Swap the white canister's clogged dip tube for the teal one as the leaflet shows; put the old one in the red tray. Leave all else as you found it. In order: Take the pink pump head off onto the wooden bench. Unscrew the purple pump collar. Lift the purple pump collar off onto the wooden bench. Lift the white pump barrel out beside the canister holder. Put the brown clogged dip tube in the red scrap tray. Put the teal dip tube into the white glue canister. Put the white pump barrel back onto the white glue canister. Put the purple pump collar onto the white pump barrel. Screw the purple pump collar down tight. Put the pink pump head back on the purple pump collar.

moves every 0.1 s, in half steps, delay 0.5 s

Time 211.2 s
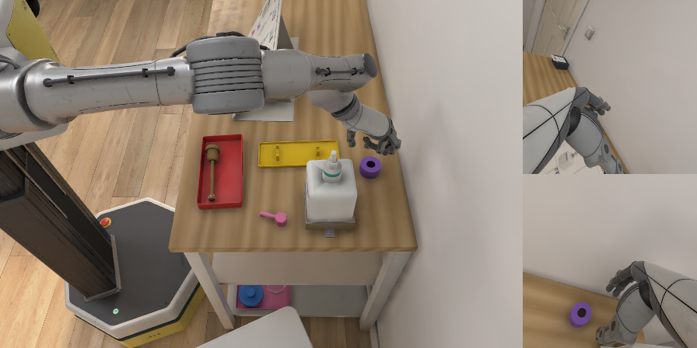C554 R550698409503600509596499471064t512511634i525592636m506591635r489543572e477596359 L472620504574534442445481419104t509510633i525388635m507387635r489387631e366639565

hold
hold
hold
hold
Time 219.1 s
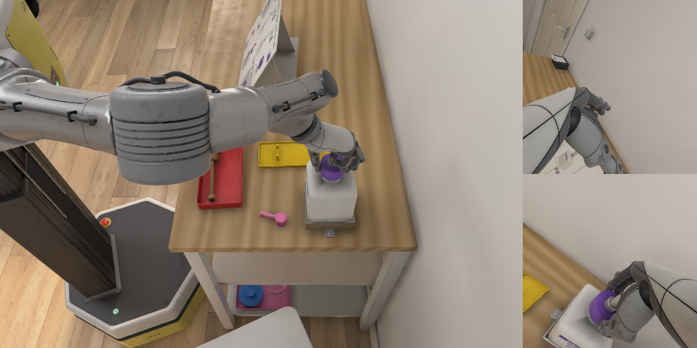C554 R524684385500600501600500491045t514520634i526582635m507581635r489546560e464581322 L472620504574534442445481419104t509510633i525388635m507387635r489387631e366640565

R498502498498614502500t502539488
R500502498498614502500t502538488
R500502498500614500500t503539488
R498502498500614500500t503539488
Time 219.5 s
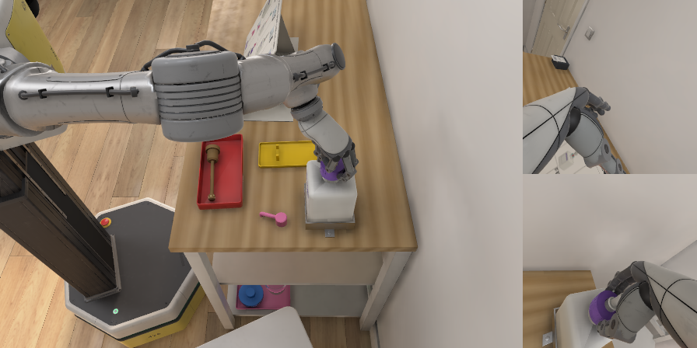C554 R524684385500600501561501421045t514520634i526581635m507581635r489546560e471584339 L472620504574534442445481419104t509510633i525388635m507387635r489387631e366640565

R498502496500614500500t503538488
R500502496500614500500t502535490i497482496m499483495
R498502496500598500500t501516497i499492499m499492498
R498502496500576500500t500499500i501500500m500499500
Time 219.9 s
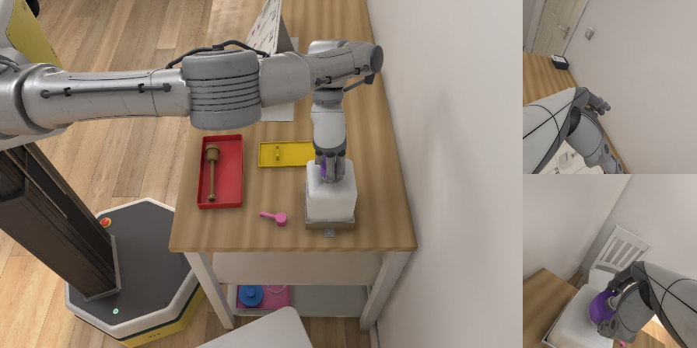C554 R524684385500600500484500401045t514520634i526581635m508581635r489546560e476594352 L472620504574534442445481419104t509510633i525388635m507387635r489387631e366640565

R498502496502546500500i500501500m500501500
R498500496502520500500i500501500
Rt500501500i500501500m500501500
Rt500499500i500502500m501502500
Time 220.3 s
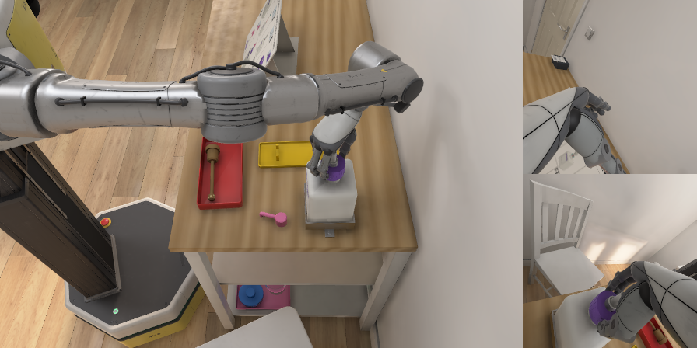C554 R524684385500600499418500443045t514520634i526581635m507581635r489546560e478607357 L472620504574534442445481419104t509510633i525388635m507387635r489387631e366640565

Rt499495500i500505500m501505500r500499502
Rt499492500i499508500m500509500r500499505
R496498498500480500500t499494500m499507500r500499507
R496498498500446500500t500498500i500502500m499502500r500499506
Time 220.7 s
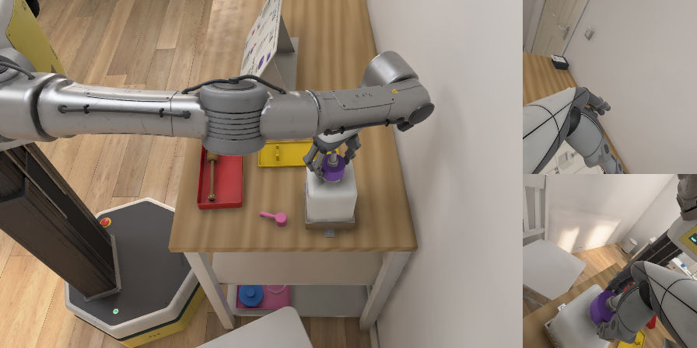C554 R524684385500600500405500468050t513517634i526583635m507583635r489546560e478612356 L472620504574534442445481419104t509510633i525388635m507387635r489387631e366640565

R496498500500414500500t500501500r500499505e500460518
R498496500500396498500i500499500r500499504
R498496500498390498500t500501500
R498494500498388500500
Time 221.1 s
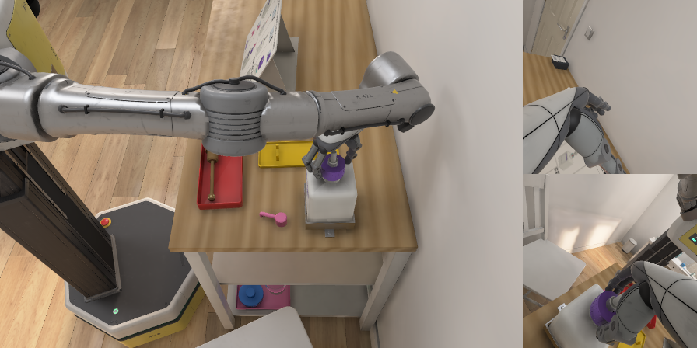C554 R524684384500600500405500467062t512511634i526589635m508590635r489545563e478612356 L472620504574534441445481419104t509510633i525388635m507387635r489387631e366640565

R498496498498386500500r500500501
R498496498500386500500
R498498498500388500500
R498496498500390500500
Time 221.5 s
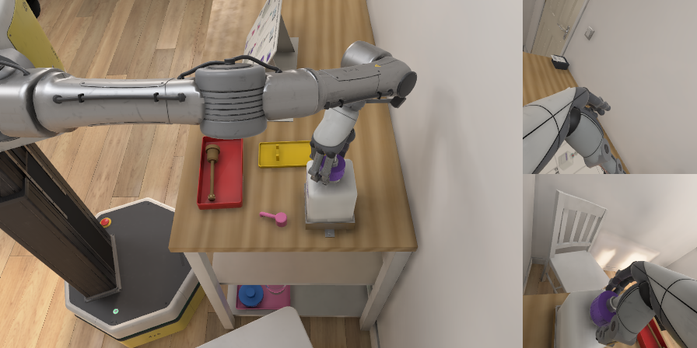C554 R524684385500600500443501418063t512511634i526590635m507590635r489544570e478604357 L472620504574534441445481419104t509510633i525388635m507387635r489387631e366640565

R498496498500388500500e477460436
R498498498502388500500
R498498500502388500500
R496498498502388500500
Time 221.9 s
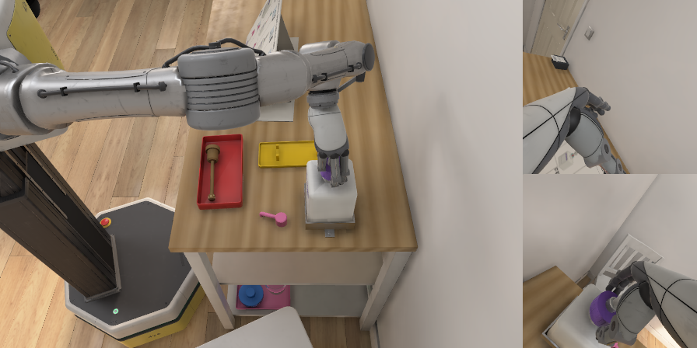C554 R524684385500600500522500402063t512511634i526590635m507590635r489544571e476592350 L472620504574534441445481419104t509510633i525388635m507387635r489387631e366640565

R498496498504390500500e462490425
R498498496504394500500
R498498496504404500500t500503500i500497500m500497500e475490461
R500496496504424500500t501505500i500495500m500495500
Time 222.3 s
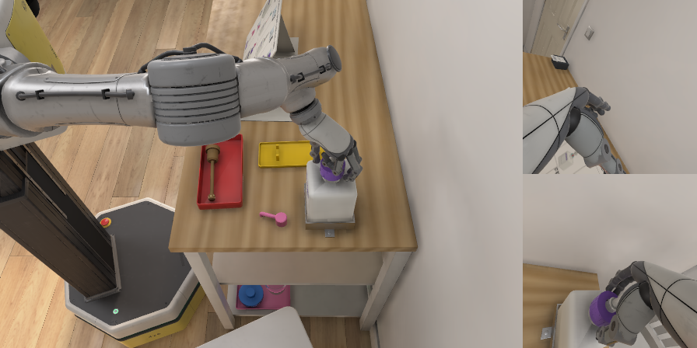C554 R524684385499600499586500449063t512511634i526590635m507590635r489544571e471583337 L472620504574534441444481419104t509510633i525388635m507387635r489387631e366640565

R504494500504448498500t501505500i500495500m500495500
R504496498504474498500t501504500i500495500m500495500
R502498498504492500500t501504500i500495500m500495500
Rt501504500i500495500m500495500
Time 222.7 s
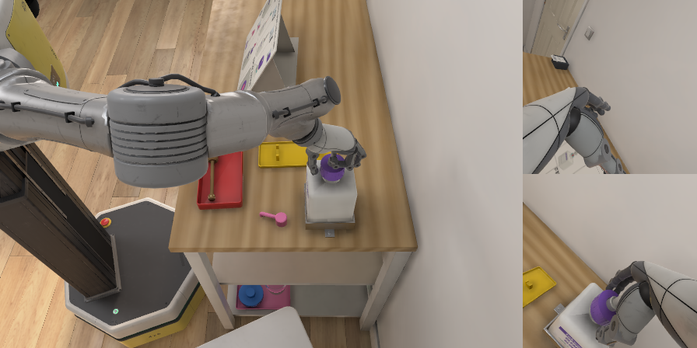C554 R523684385499600498597501525062t512511634i526590635m507590635r489544571e463581321 L472620504574534441445481419104t509510633i525388635m507387635r489387631e366640565

Rt500499500i500499500m500499500
R496498500502506500500t500509499i499496499m500496499r500500499
R494500500500524500500t501518497i499492498m500492497r500500497e508494516
R496500500500542502500t502524496i499489498m499489497
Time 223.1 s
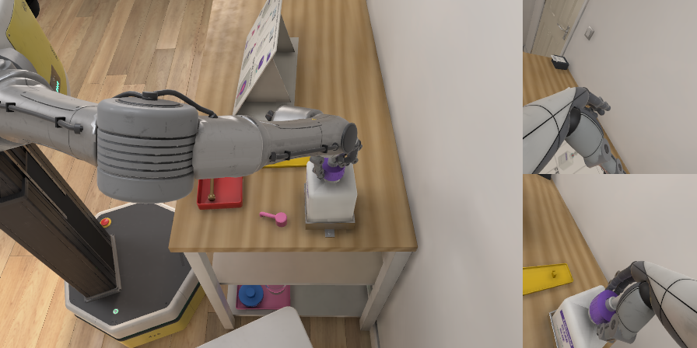C554 R524684385500600499583500555051t513517634i526584635m507584636r489544571e460581316 L472620504574534441445481419104t509510633i525388635m507387635r489387631e366640565

R498498500500554500500t501521496i499488498r500500497
R498498500498572500500t501522495i498487498m500487497r500500497
R498498500498596500500t501522495r500500497e533504561
R500498502498610498500t501522495m500488497r500500497
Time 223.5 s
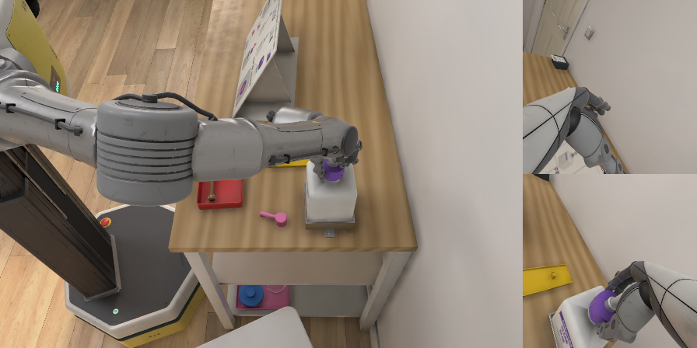C554 R524684384500600500585500553048t513518634i526583635m507583636r489544571e460582316 L472620504574534442445481419104t509510633i525388635m507387635r489387631e366640565

R500498502498614498500t501522495r500501497
R498498500498616500500t501524495r500501497
R498498500498616500500t502524495m500490497r500501497e538526595
R498498500496614500500t501524495
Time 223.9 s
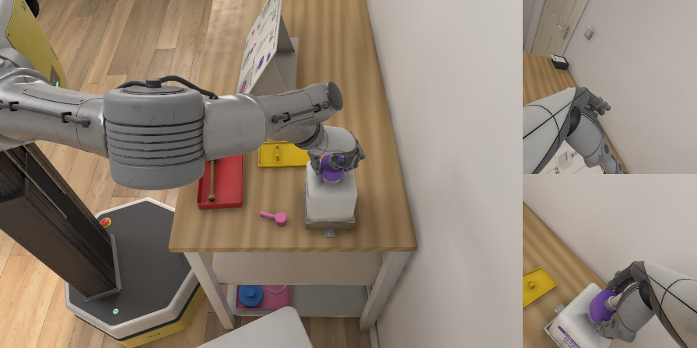C554 R524684384499600501599501511046t514520634i526582635m507582635r489544567e462580320 L472620504574534442445481419104t509510633i525388635m507387635r489387631e366640565

R500498500496614500500t501524495r500501498
R500498500498614500500t501525495i499489498
R500498498500616500500t501524495r500501499
R500498498500616500500t501524495
